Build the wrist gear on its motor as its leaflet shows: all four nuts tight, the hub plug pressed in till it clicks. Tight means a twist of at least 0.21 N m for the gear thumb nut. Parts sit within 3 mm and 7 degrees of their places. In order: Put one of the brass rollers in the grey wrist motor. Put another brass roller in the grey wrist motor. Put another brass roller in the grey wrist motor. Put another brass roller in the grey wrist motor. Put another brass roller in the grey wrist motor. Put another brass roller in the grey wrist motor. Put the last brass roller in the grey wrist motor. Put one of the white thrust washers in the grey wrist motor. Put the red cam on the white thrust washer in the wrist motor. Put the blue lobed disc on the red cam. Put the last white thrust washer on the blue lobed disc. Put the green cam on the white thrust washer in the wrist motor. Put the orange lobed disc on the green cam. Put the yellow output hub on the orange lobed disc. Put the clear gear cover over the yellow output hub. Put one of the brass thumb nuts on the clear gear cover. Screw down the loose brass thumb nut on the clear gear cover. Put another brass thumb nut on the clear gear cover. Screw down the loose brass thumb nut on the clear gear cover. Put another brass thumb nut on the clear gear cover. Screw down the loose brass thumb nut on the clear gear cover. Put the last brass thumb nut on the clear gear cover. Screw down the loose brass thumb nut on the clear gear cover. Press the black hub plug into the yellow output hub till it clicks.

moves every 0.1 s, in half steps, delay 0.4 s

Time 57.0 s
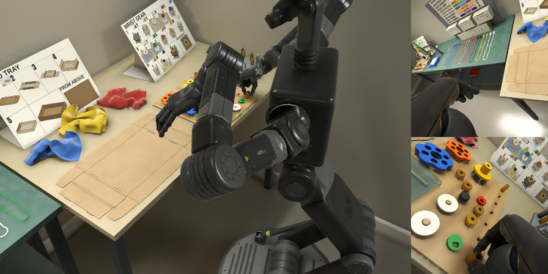C540 R540757634500600500414500551004t515532624i516558626m506544573r490540565l479539559e617654629 L483670466500600500600500507096t515512623i521394624m504394625r487393622l472396602e501640391

Rm500500497r500500497l500500498
Rm500500497l500500498
Rm500500497r500501497l500500498
R498488500
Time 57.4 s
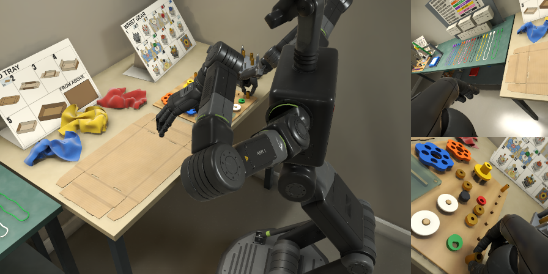C540 R540757634500600500414500551003t515532624i516557625m506544569r490540561l479540555e617654629 L483669466500600500600500507096t515512623i521394624m504394625r487393622l472396602e501640391

R498468500m500500497l500501498
R496444503
R496422509m500501498r499501499
R492408522
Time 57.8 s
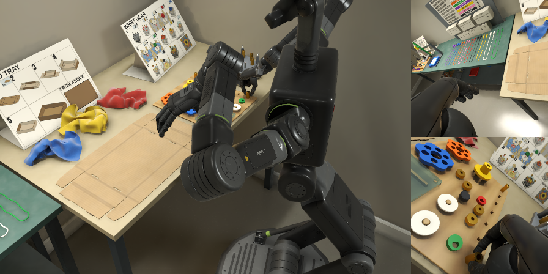C540 R540756634500600500414500551003t515532624i516557625m506544566r490541558l479540553e617654629 L483669466500600500600500507096t515512623i521394624m504394625r487393622l472396602e501640391

R485400541
R477406561r500501499l500501499
R470416581
R466436592
